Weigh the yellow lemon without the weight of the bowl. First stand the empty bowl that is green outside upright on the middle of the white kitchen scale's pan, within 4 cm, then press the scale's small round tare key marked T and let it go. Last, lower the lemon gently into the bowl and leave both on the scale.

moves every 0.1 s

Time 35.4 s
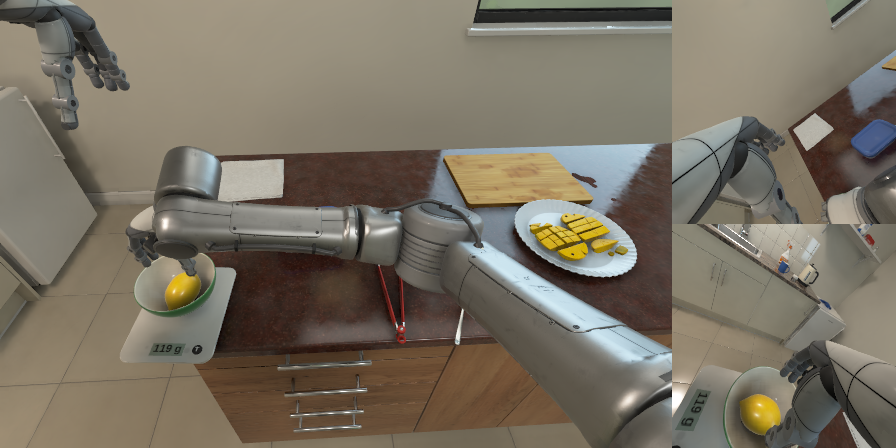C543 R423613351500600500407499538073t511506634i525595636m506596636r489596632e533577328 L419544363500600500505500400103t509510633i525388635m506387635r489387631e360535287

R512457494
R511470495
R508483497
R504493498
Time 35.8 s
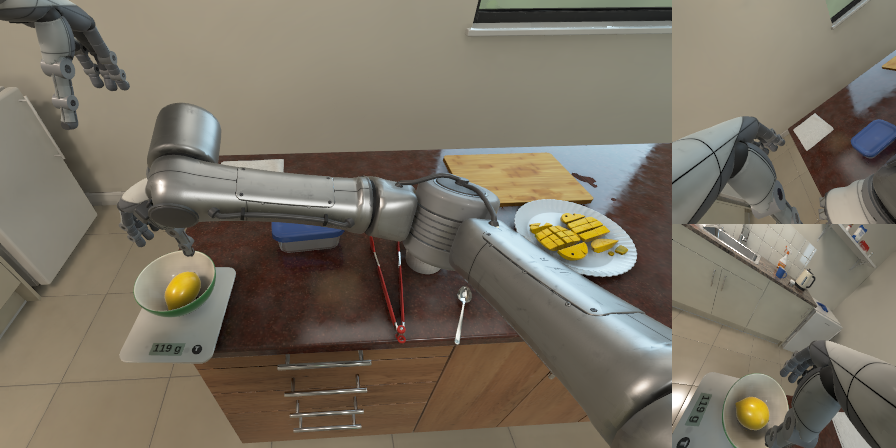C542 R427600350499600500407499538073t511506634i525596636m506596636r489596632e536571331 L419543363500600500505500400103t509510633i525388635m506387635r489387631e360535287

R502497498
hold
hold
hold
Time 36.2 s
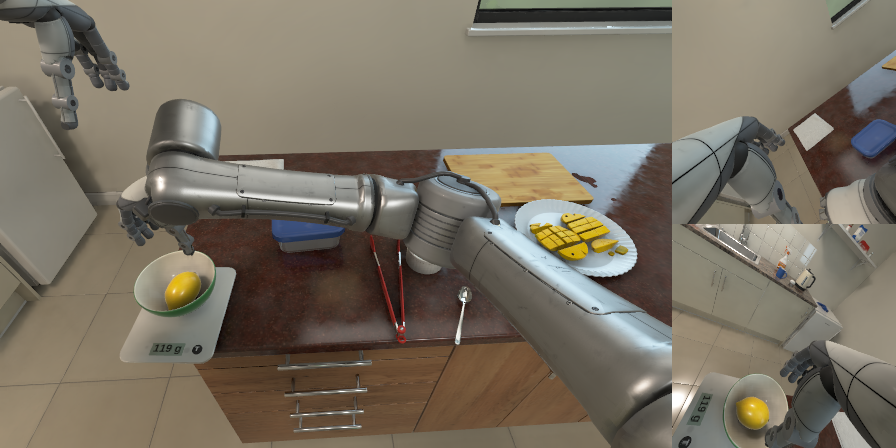C543 R427599349500600500407500538073t511506634i525596636m506596636r489596632e536570331 L419544363500600500505500400103t509510633i525388635m506387635r489387631e360535287

hold
hold
hold
hold
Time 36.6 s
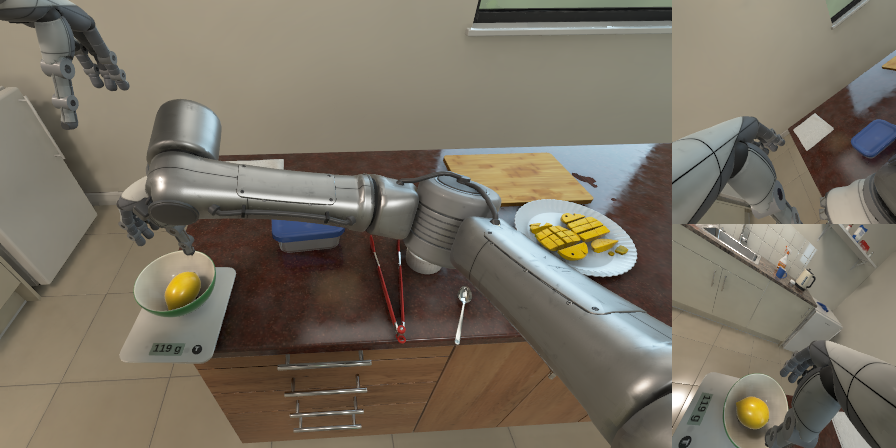C543 R427599349500600500407500538073t511506634i525596636m506596636r489596632e536570331 L419543363500600500505500400103t509510633i525388635m506387635r489387631e360535287

hold
hold
hold
hold
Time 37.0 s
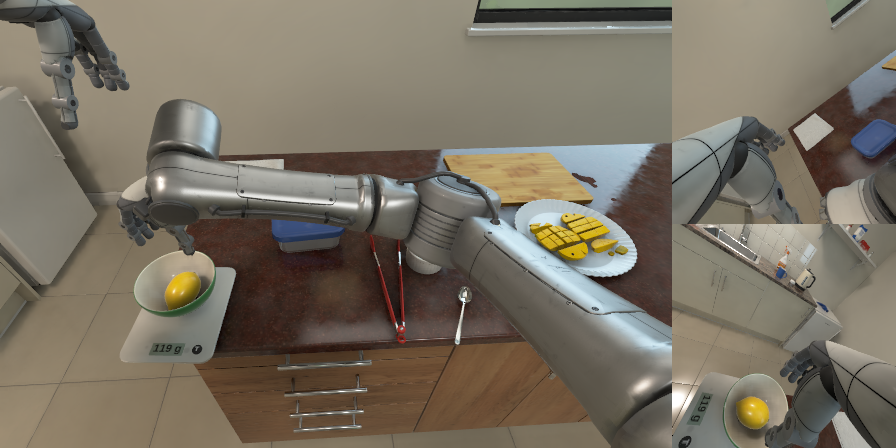C543 R427599349500600500407500538073t511506634i525596636m506596636r489596632e536570331 L419543363500600500505500400103t509510633i525388635m506387635r489387631e360535287

done
